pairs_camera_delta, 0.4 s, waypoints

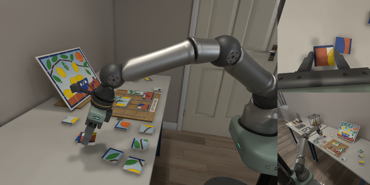R -172 141 557, -43 85 30, -12 -39 92, 53. Base. Camera 415, 2 -92 -38

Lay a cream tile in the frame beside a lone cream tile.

position x=+72 y=-41 z=+87 rotation rx=+0.5 ry=-25.0 rz=-10.5 grip=-13 | base forward=+0 left=+0 turn_left=+0.0
